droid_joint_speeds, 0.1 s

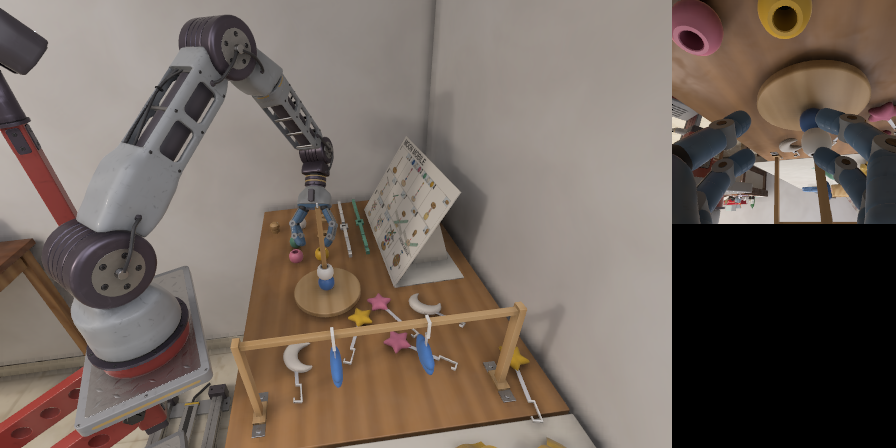R joints -28 45 100 -17 71 74, 710 146 857, -35 -51 -79, 82 -58 0, 52, tips 18 -34 146, 18 34 147, -18 34 146, -18 -34 146. Torso joints 387. Base. Camera 457 -575 1382, 35 77 -53, 89 -45 -8

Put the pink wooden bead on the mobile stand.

[-0.56, 0.08, 0.17, -0.34, -0.31, -0.16, 0.58, 0.000, 0.000, 0.000, 0.000, 0.000, 0.000, 0.000, 0.000, 0.000, 0.000, 0.000, 0.000, 0.000, 0.000, 0.000, 0.00]
